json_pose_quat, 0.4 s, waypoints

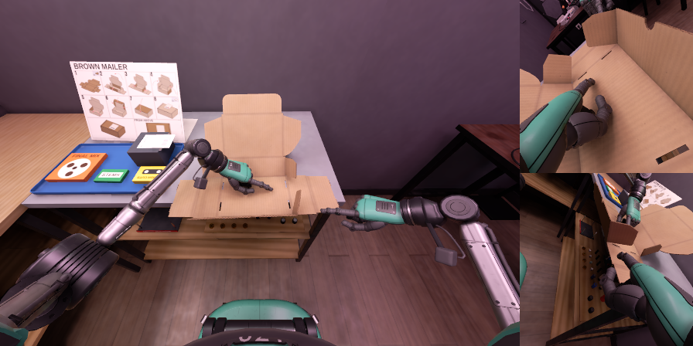R 354 -269 802, 6 13 -99, 44 89 15, 0, tips 38 83 86, 27 143 97, 6 36 72, -9 33 67, -19 34 62. L 491 60 782, 2 -2 -100, -4 100 -2, 0, tips 36 -83 85, 27 -145 95, 6 -38 71, -9 -33 67, -20 -34 62. Base. Head 0 41. Camera 140 0 1284, 66 0 -75, 0 -100 0
{"right": {"position": [0.354, -0.269, 0.802], "rotation": [0.015, 0.228, 0.971, 0.072], "gripper": 0.000, "thumb": [0.038, 0.083, 0.086], "index": [0.027, 0.143, 0.097], "middle": [0.006, 0.036, 0.072], "ring": [-0.009, 0.033, 0.067], "little": [-0.019, 0.034, 0.062]}, "left": {"position": [0.491, 0.060, 0.782], "rotation": [0.008, -0.021, 1.000, -0.008], "gripper": 0.000, "thumb": [0.036, -0.083, 0.085], "index": [0.027, -0.145, 0.095], "middle": [0.006, -0.038, 0.071], "ring": [-0.009, -0.033, 0.067], "little": [-0.020, -0.034, 0.062]}, "base": [0.000, 0.000, 0.000], "head": [-0.001, 0.718]}

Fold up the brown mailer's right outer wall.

{"right": {"position": [0.334, -0.255, 0.740], "rotation": [0.037, 0.315, 0.940, 0.124], "middle": [0.006, 0.035, 0.073], "ring": [-0.010, 0.033, 0.068], "little": [-0.018, 0.034, 0.062]}, "left": {"position": [0.490, 0.063, 0.773], "rotation": [0.004, -0.021, 1.000, 0.010], "index": [0.028, -0.139, 0.103], "middle": [0.004, -0.035, 0.074]}}
